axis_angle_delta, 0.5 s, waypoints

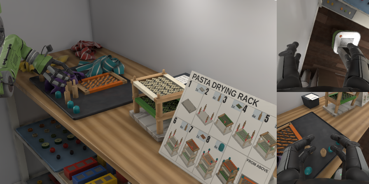R 443 -172 121, 38 -72 -58, -89 -46 0, 42, tips 18 -29 147, 18 29 147, -18 29 147, -18 -29 147. L 246 437 68, 0 0 -100, 0 -100 0, 126, tips 18 74 147, 18 -74 147, -18 -74 147, -18 74 147. Base. Camera -744 -1438 803, 73 55 -41, 58 -81 -5

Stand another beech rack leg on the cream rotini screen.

right position: 0.0 0.0 -3.8; gripper: 3.1; thumb: 0.0 0.6 0.0; index: 0.0 -0.6 0.0; middle: 0.0 -0.7 0.0; ring: 0.0 0.5 0.0
left position: 0.0 0.0 0.0
base: 0.0 0.0 0.0
